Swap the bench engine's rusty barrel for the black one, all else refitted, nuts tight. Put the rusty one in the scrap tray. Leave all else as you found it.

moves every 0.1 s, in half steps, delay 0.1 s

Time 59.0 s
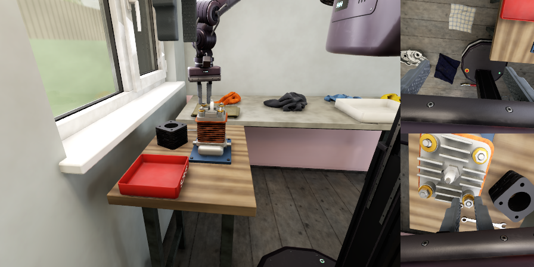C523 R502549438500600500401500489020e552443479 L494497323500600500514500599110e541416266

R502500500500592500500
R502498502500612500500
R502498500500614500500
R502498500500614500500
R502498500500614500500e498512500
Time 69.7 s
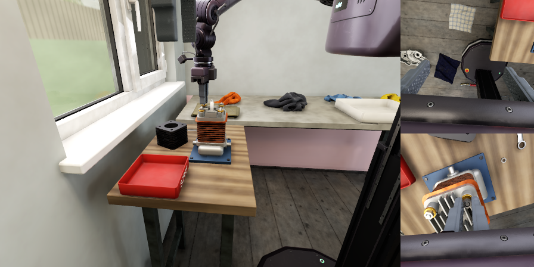C523 R502548438500600500518500598012e553444480 L494497323500600500514500599110e542416266

R504498499500386500500e495504497
R504498499500386500500
R504498499500386500500e495502497
R504498499500384500500
R504498499500384500500e498504500
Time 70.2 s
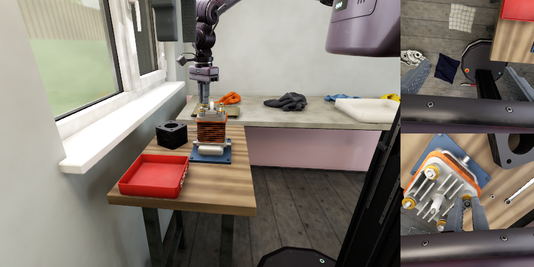C523 R502548438500600500421500562012e553444480 L494497323500600500514500599110e542416266

R504498499500386500500
R504498499500394500510
R504498499500434500508
R504498499500478500500
hold
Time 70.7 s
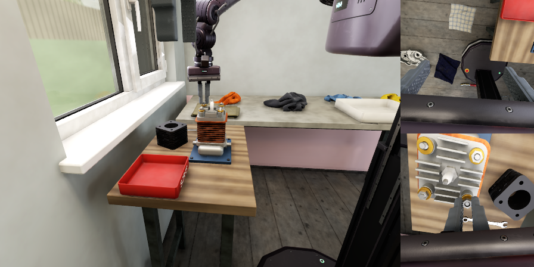C523 R502548438500600500402500482012e553443480 L494497323500600500514500599110e542416266

hold
hold
R500500500500508500500
R500500500500548500500
R502498500500592500500
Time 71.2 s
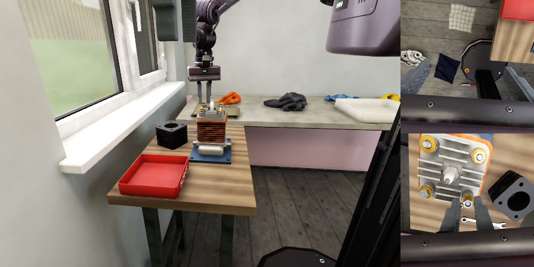C523 R502548438500600500401500489020e553444480 L494497323500600500514500599110e542416266

R502498502500610500500
R502498502500614500500
R502498500500616500500
R502498498500614500500
R502500500500614500500e498512500
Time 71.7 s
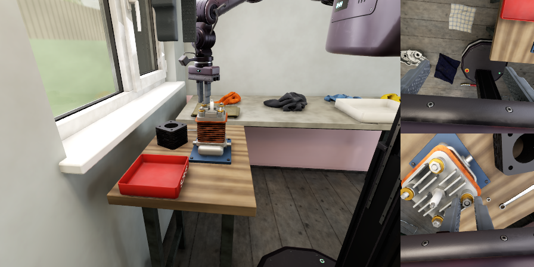C523 R502548438500600500441500581020e554450482 L494497323500600500514500599110e542416266

R504500499500614500500
R502498500500614500500
R502498500500614500500
R502498500500614500500e495504497
R504498499500614500500e493492493
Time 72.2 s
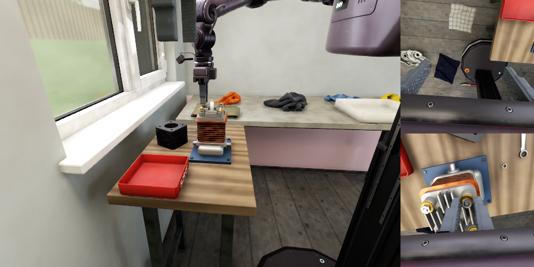C523 R502548438500600500545500589020e554453483 L494497323500600500514500599110e542416266

R502498498502614500500
R502500498500616500500e495506497
R502500500500614500500e498496498
R502498502500614500500
R504498499500614500500e495506497
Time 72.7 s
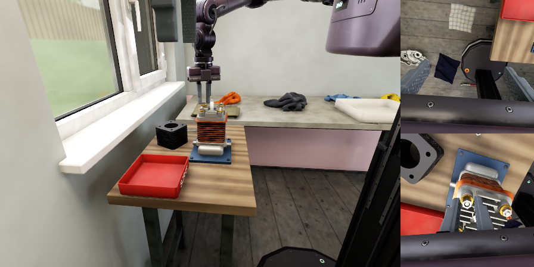C523 R502548438500600500600500502020e554453483 L494497323500600500514500599110e542417266

R504498499500614500500e493492493
R502498500500614500500
R502498498500614500500
R502500500500614500500e495498497
R502500502500616500500
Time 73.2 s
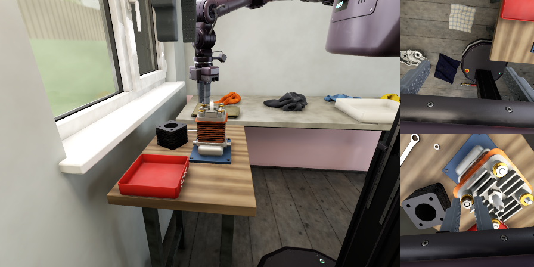C523 R502548437500600500548500412020e554453483 L494497323500600500514500599110e542416266

R502498500500614500500e495504497
R504498499500606500480
R502498500500566500500
R502500500500524500500
hold
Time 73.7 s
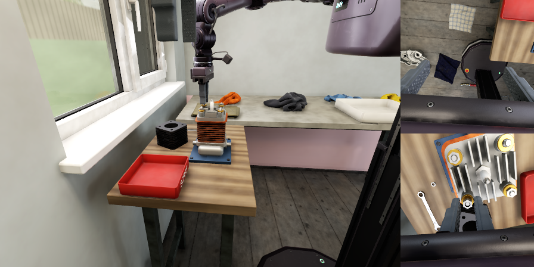C523 R502548438500600500467500406018e554455483 L494497323500600500514500599110e542416266

hold
hold
R502498500500492500500
R502498500500454500500
R502498500500412500500e493486493
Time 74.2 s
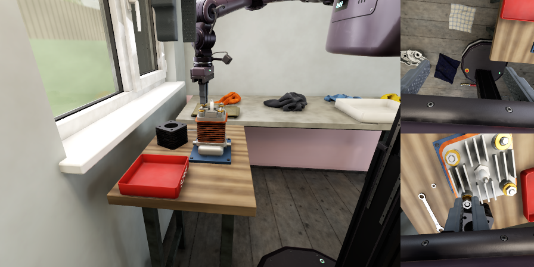C523 R502548438500600500473500404012e554454483 L494497323500600500514500599110e542416266

R502498500500394500500
R502498500500390500500
R502498500500390500500e493486493
R502498500500390500500
R502498500500392502500e495482493
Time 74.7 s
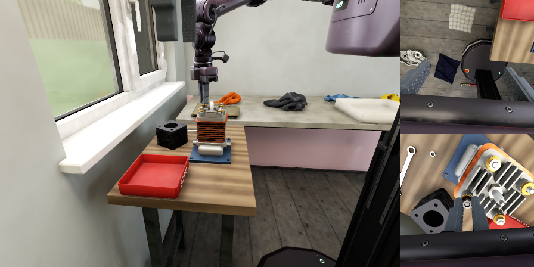C523 R502548438500600500567500426012e553450482 L494497323500600500514500599110e541416266

R502498500500390502500
R504498499500390500500
R504498499500390500500e492484491
R504498499500392500500
R504498499500392500500
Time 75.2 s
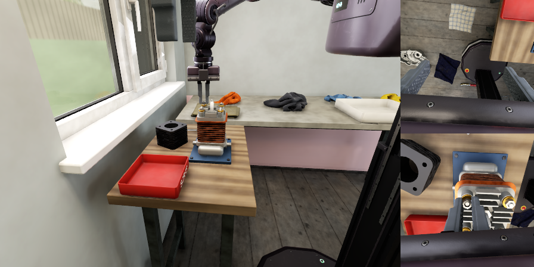C523 R502548438500600500598500520012e553446481 L494497323500600500514500599110e542416266

R504498499500390500500
R504498499500390500500
R504498499500390500500e498500498
R504498499500390500500e498510500
R504498499500392500500
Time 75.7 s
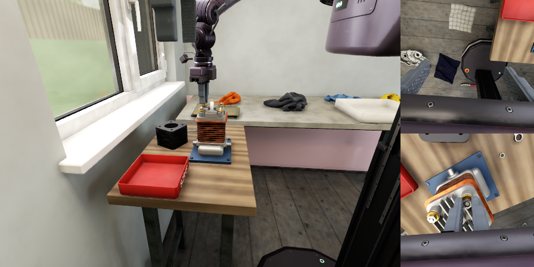C523 R502548438500600500531500595012e553444480 L494497323500600500514500599110e542417266

R504498499500392500500e495500497
R504498499500390500500
R504498499500390500500
R504498499500390500500e498506500
R504498501500392500500
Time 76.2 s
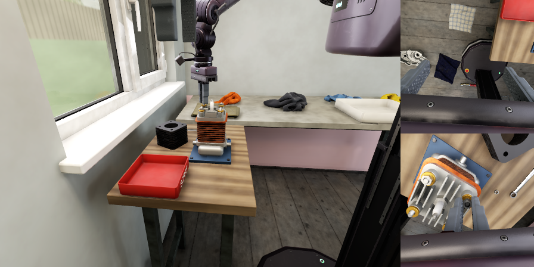C523 R502548438500600500434500575012e553444480 L494497323500600500514500599110e542416266

R504498501500392500500
R504496501500398500500e495504497
R504494499500436500500
R502492502500478500500
hold
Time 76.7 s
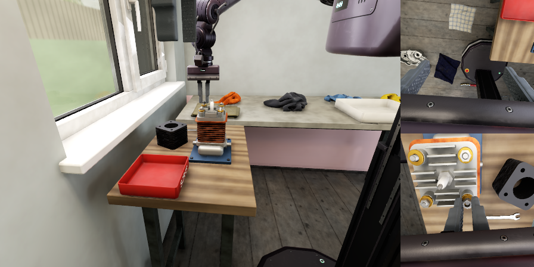C523 R502547438500600500400500504012e553444480 L494497323500600500514500599110e542416266

R502496500
hold
hold
R502492500
R502486502500504500500
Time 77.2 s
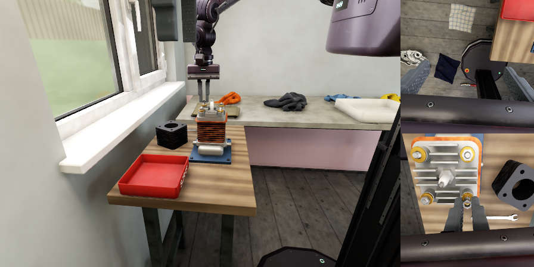C523 R502546438500600500400500505012e553443480 L494497323500600500514500599110e542416266

R501480508500528500500
R499480516500556500500
R496490523500578500500
R496504527500590500500
R494512527500596500500
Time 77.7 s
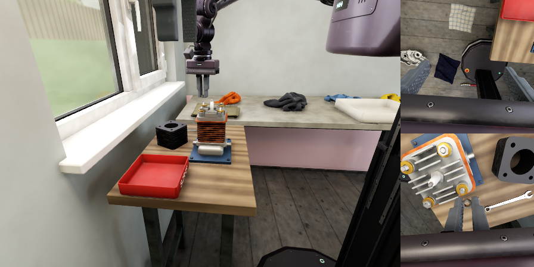C523 R501544442500600500418500557012e556446483 L494497323500600500514500599110e542416266

R494516527500596500500
R494520527502596500500
R494522527502596502500e501518504
R496526527500596502500e498518500
R494530527500598502500
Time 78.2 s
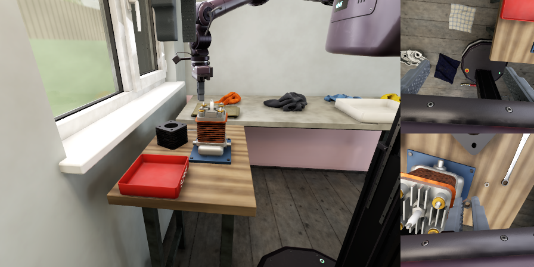C523 R499550450500600500496500600012e557451485 L494497323500600500514500599110e542416266

R494534527500598500500
R496538527500596500500
R494544527500596500500
R494550527500596500500
R494558525500596502500e491534493
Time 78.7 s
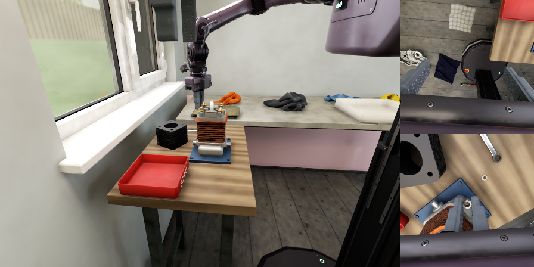C523 R496562458501600500578500563012e557460485 L494497323500600500514500599110e542416266

R496566525500594502500e491536491
R496578523500586500500
R495590519500574500500
R498588512500550502500
R501578506500526502500
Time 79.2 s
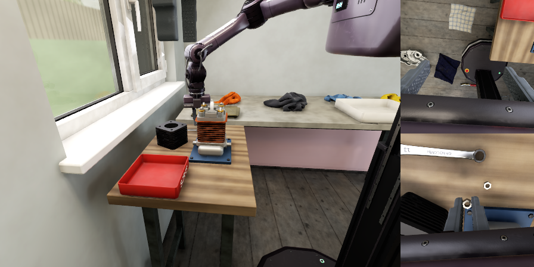C523 R495584464500600500600500495012e554473482 L494497323500600500514500599110e542417266

R502556502500510502500
R502536500502502500510
R502516500502500500500
hold
hold
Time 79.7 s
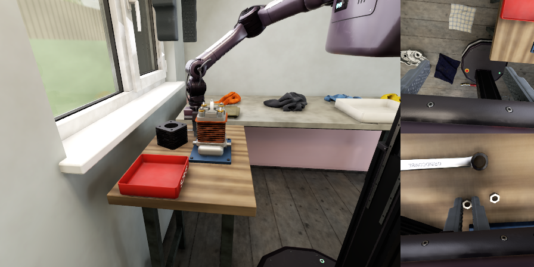C523 R495594464500600500599500490022e552478479 L494497323500600500514500599110e542417266

hold
hold
R502486500
R502468500
R503442495500504500500
R507422493500510500500e511460518
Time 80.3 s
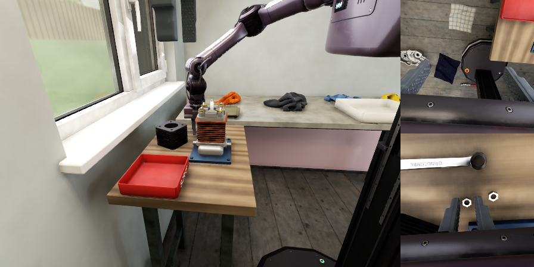C523 R495589464500600500599500490022e554475481 L494497323500600500514500599110e542417266

R514410486500522500500
R519404479500534500500
R526406470500546500500
R530410463500556500500
R537414456500568500500
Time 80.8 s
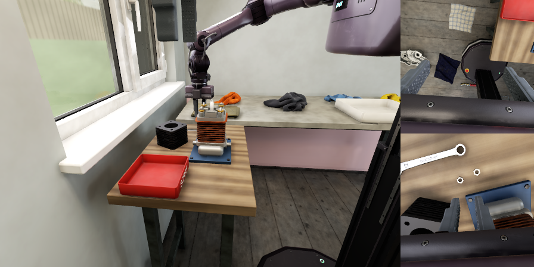C523 R500562458499600500589501454022e562466488 L494497323500600500514500599110e541416266

R541420451500578500500e509462509
R544430444498586498500e500442502 Le497500505
R547440440498592498500e498434498
R551454439500594498500e493444493
R550470443500590498500e488458488
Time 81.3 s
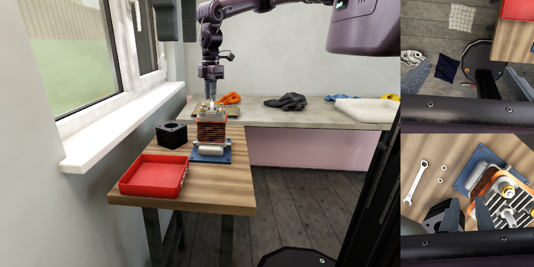C523 R511545444499600500536500407022e565452489 L494497323500600500514500599110e541416267

R539498455500574498500e484482488
R526520470500552500500e485502492
R514532484498526500500
R507532495498508500478
R502520500
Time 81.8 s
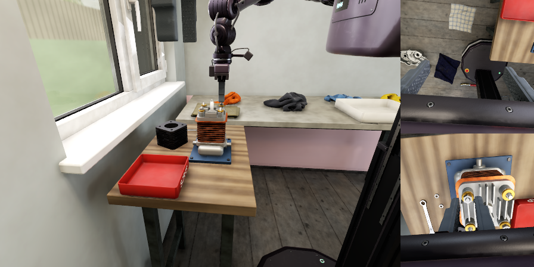C523 R518548436500600500487500401022e562451488 L494497323500600500514500599110e542416267

hold
hold
hold
hold
hold
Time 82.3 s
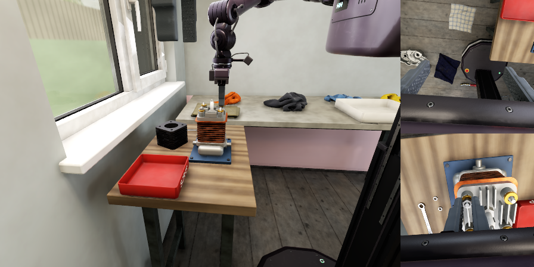C523 R518549435500600500487500401012e562452488 L494497323500600500514500599110e542416267

hold
R504500499500454500500
R504500499500406500500e493488495
R504500499502390500500
R504500501502390500500
R502500502500390500500
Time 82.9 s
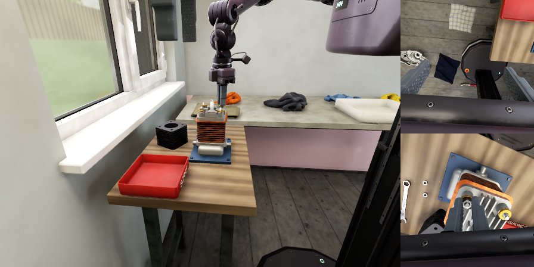C523 R518549435500600500559500420012e561450487 L494497323500600500514500599110e541416267

R502500502500392500500e493486493
R502500502502392500500
R502500502502390500500
R502500502500390500500
R502500502500390500500e498502498
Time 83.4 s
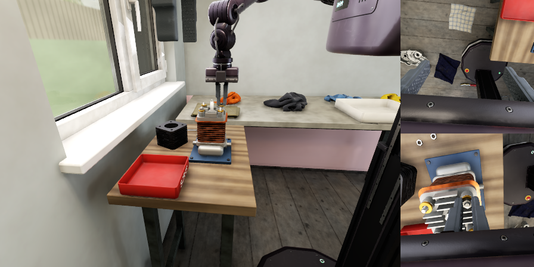C523 R518549435500600500600500500012e561447486 L494497323500600500514500599110e541416267

R502500502500390500500
R502500502500390500500
R502500500500390500500
R502498502500390500500e498504500
R502498502500392500500
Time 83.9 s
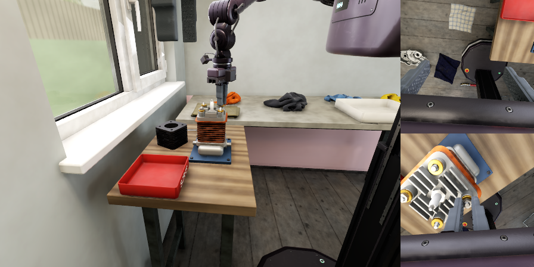C523 R518549435500600500549500587012e561447486 L494497323500600500514500599110e542416267

R502498500500392500500
R502498500500390500500e498500500
R502498500500390500500
R502498500500390500500
R502498500500390500500
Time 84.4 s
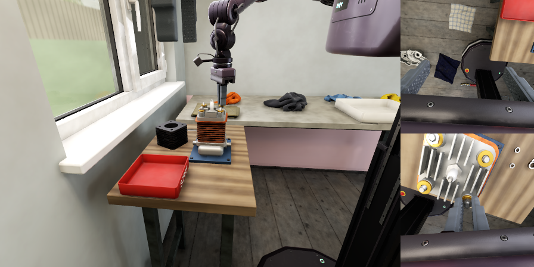C523 R518549435500600500441500581012e560447486 L494497323500600500514500599110e542416267

R502498500500390500500e498504500
R502498500500390500500
R502498500500390500500
R502498500500398500510
R502498500500438500508
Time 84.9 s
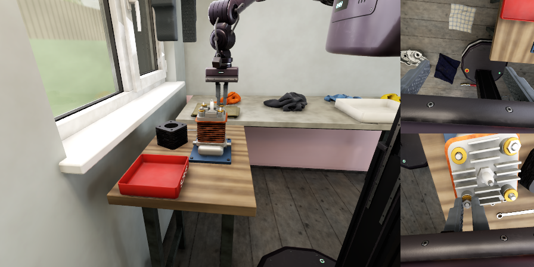C523 R518549435500600500400500491012e560446486 L494497323500600500514500599110e542416267

R502498500500478500500
hold
hold
hold
R502500500500508500500
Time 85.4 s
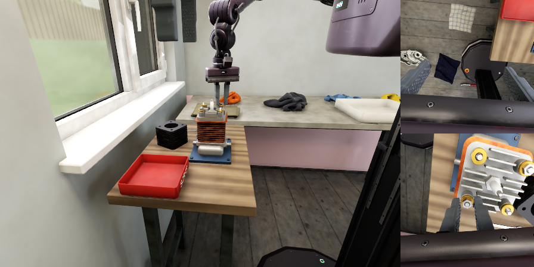C523 R518549435500600500402500482020e560446486 L494497323500600500514500599110e542416267

R504500499500548500500
R504498499500592500500
R502498500500612500500e498510500
R502500502500614502500
R502500500500614502500
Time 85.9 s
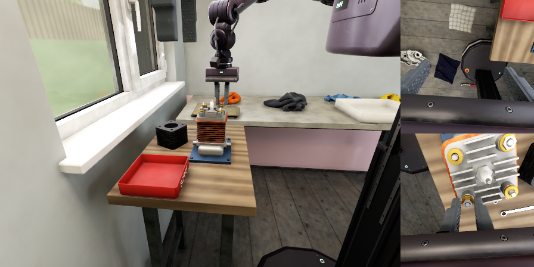C523 R518549436500600500418500558020e561448487 L494497323500600500514500599110e542416267

R502498500500614500500e498510500
R502498500500614500500
R502500500500614500500
R502500500500614500500e498508500
R502498500500614500500
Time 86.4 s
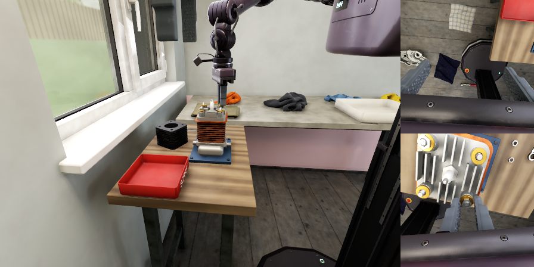C523 R518549436500600500502500600020e562452488 L494497323500600500514500599110e542416267

R502498498500614502500
R504500499500614500500
R502498500500614500500e495508497
R502498500500616500500
R502498500500614500500
